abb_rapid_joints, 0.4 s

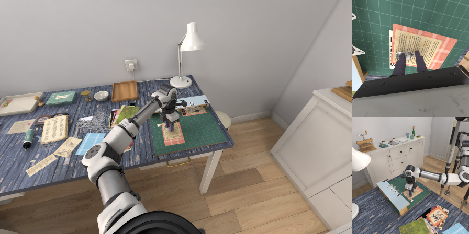R joints -28 69 78 88 -70 -102 14, 775 -149 777, -3 0 -100, -94 -34 3, 25. Torso joints 584. Camera 248 -24 1380, 69 -21 -70, -29 -96 0
MoveAbsJ [-28.0,69.4,77.7,88.5,-70.2,-101.6,13.6], vmax, fine, tool0;
g_MoveTo 25.4;
Set_torso [584.3];

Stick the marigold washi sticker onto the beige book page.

MoveAbsJ [-27.8,69.2,78.7,87.2,-67.6,-99.8,14.9], vmax, fine, tool0;
g_MoveTo 31.9;
